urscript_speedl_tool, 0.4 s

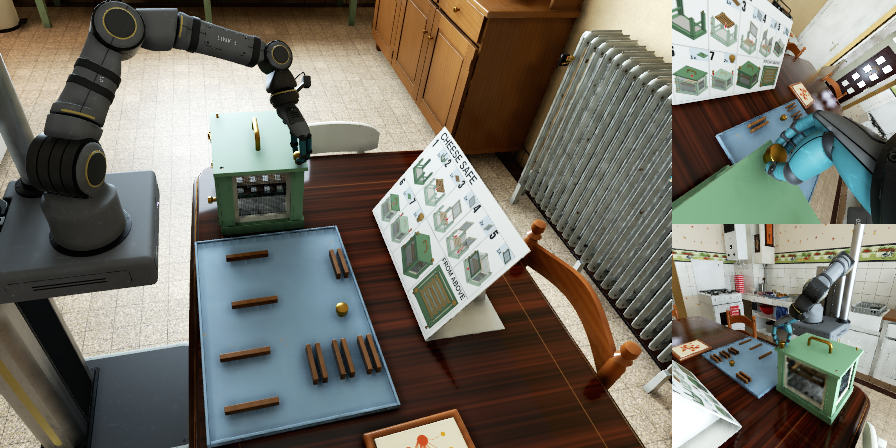R -31 664 926, 0 100 1, 50 1 -87, 21, tips 13 21 104, 18 56 105, 3 55 104. Base. Camera 889, 6 69 72, 100 -8 0

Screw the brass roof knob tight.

speedl(in_tool([0.001, -0.001, 0.000, 0.01, 0.00, 1.82]), a=5)
rq_move(237)
set_thumb([0.000, 0.000, 0.000])
set_index([0.000, 0.000, 0.000])
set_middle([0.000, 0.000, 0.000])
set_base([0.000, 0.000, 0.000])
